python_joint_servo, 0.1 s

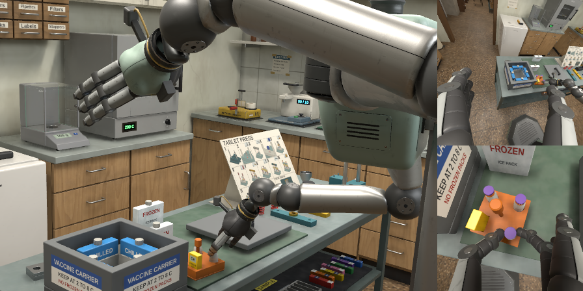R joints -16 5 -10 107 7 -56 92, 492 -202 73, 57 1 -82, 5 -100 2, 18, tips 0 -19 145, 23 84 143, 0 18 146, -23 82 144. L joints 91 130 -68 142 -43 27 -166, 380 381 567, 73 -45 -52, -44 -89 14, 126, tips 0 76 145, 23 -74 147, 0 -74 147, -23 -74 147. Torso joints 919. Base. Camera -145 1106 678, 43 -88 -20, -89 -45 5
right.servo_j([-0.277, 0.093, -0.173, 1.869, 0.123, -0.979, 1.599])
right.gripper.move(0.018)
right.move_thumb(0.000, -0.019, 0.145)
right.move_index(0.023, 0.084, 0.143)
right.move_middle(0.000, 0.018, 0.146)
right.move_ring(-0.023, 0.082, 0.144)
left.servo_j([1.594, 2.260, -1.179, 2.473, -0.744, 0.480, -2.895])
left.gripper.move(0.126)
left.move_thumb(0.000, 0.076, 0.145)
left.move_index(0.023, -0.074, 0.147)
left.move_middle(0.000, -0.074, 0.147)
left.move_ring(-0.023, -0.074, 0.147)
torso.move(0.919)
base.move(0.000, 0.000, 0.000)

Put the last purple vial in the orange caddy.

right.gripper.move(0.023)
right.move_thumb(0.000, -0.023, 0.145)
right.move_index(0.023, 0.087, 0.141)
right.move_middle(0.000, 0.021, 0.146)
right.move_ring(-0.023, 0.085, 0.143)
